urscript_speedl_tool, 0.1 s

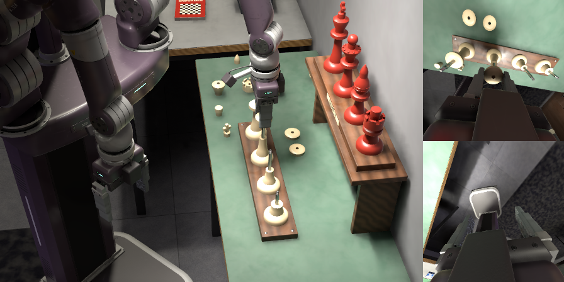R -198 961 910, 0 100 0, -64 0 -77, 94. L 105 1002 1218, 1 100 0, 13 0 -99, 41. Base. Camera 1163, -1 66 75, 100 2 0

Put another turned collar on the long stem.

speedl(in_tool([0.000, 0.000, 0.000, 0.00, 0.00, 0.00]), a=5) # right
rq_move(0) # right
speedl(in_tool([0.001, -0.001, 0.022, 0.00, 0.00, 0.00]), a=5) # left
rq_move(161) # left
set_base([0.000, 0.000, 0.00])
